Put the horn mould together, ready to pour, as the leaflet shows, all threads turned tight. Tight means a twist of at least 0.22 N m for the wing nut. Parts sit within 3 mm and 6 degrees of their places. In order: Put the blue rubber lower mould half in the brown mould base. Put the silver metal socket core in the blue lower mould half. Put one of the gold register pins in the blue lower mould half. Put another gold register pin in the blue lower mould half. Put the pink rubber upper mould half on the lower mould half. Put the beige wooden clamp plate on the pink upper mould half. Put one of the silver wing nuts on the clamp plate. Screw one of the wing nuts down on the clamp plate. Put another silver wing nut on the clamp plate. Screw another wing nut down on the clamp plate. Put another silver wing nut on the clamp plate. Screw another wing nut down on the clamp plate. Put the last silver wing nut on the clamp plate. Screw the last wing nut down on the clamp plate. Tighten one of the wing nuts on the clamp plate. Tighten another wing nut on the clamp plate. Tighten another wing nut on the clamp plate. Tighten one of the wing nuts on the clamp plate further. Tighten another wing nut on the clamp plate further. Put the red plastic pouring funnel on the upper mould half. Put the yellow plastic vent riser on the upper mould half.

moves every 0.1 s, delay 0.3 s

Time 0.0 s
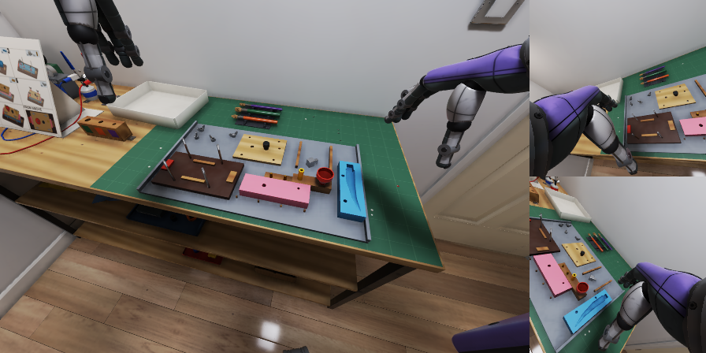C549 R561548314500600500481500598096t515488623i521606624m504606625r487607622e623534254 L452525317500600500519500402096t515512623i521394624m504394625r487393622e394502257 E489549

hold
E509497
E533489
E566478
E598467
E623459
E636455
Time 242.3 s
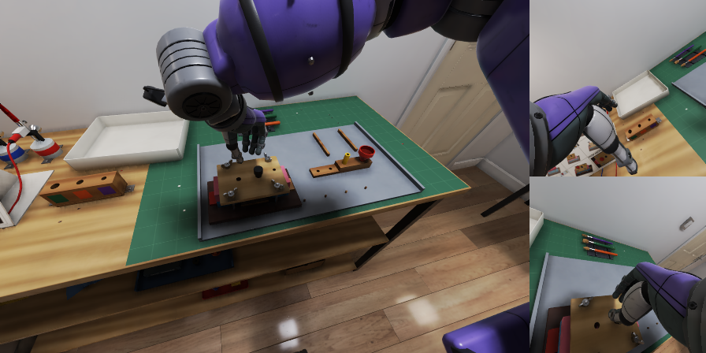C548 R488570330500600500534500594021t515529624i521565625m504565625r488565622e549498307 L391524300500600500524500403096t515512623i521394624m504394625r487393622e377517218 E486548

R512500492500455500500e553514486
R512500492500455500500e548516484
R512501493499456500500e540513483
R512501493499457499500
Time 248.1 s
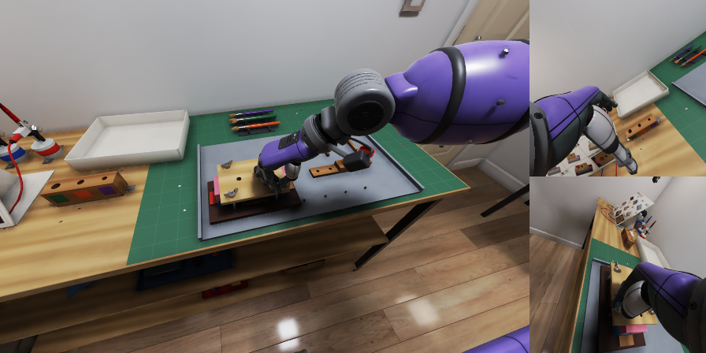C548 R506580313500600500403500524000t510544623i519543622m504559625r487555621e601521292 L391524300500600500524500403096t515512623i521394624m504394625r487393622e377517218 E486548

R499500504500504500500
R498500504500518500500t509529485
R497500505500532500500
R496500505500539500500
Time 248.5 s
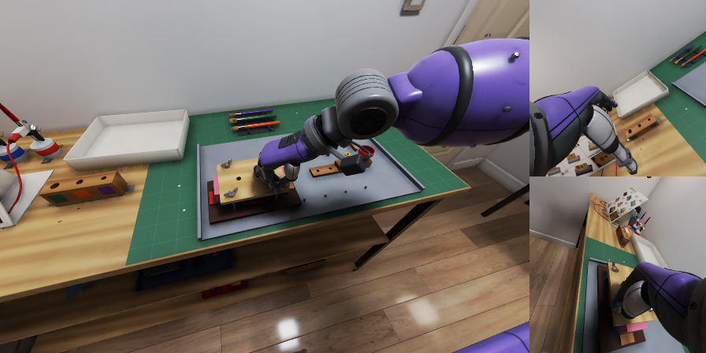C548 R506580313500600500404500528000t510543623i520543622m504559625r487556622e601520292 L391523300500600500524500403096t515512623i521394624m504394625r487393622e377517218 E486548

R497500506500538500500r501495498
R499500506501526500500
hold
R501500504500503500500
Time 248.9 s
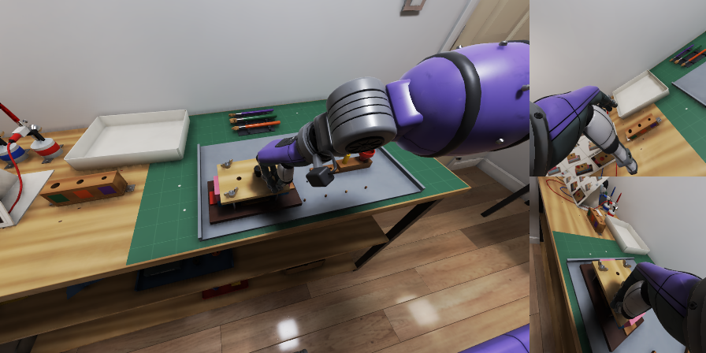C548 R505580314500600500421500561000t510543623i520543622m504559625r487557622e599520294 L391523300500600500524500403096t515512623i521394624m504394625r487393622e377517218 E486548

Rt510530484
hold
R502500504500504500500
R501500505500517500500t510531484m500491496e487496508
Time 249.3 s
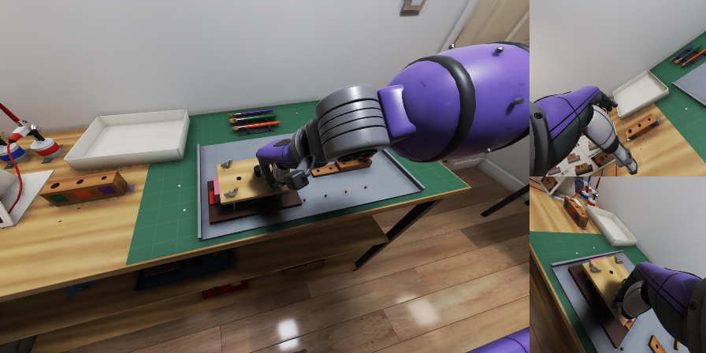C548 R504580315500600500435500576000t509542623i520542621m504560625r487558622e595520297 L391523300500600500524500403096t515512623i521394624m504394625r487393622e377517218 E486548

R500500506500528500500e476495515
R501500506501522500500e482496511
Rt512532483
Rm499491496
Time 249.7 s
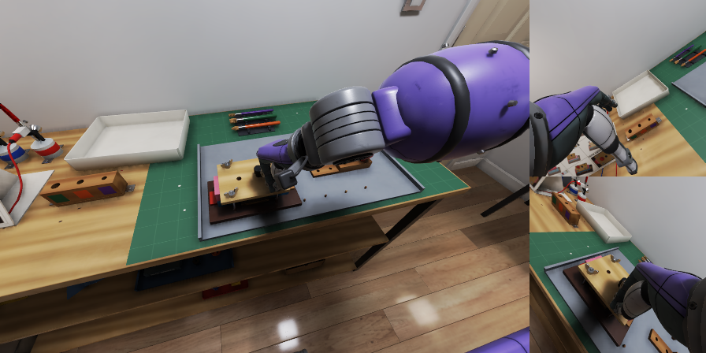C548 R504580315500600499447500585000t509541623i520541621m505560625r487560623e593520299 L391524300500600500524500403096t515512623i521394624m504394625r487393622e377518218 E486548

hold
hold
Rt508520492i500497498m500494498r500495498
Rt501504499i500499500m500499500r500499500
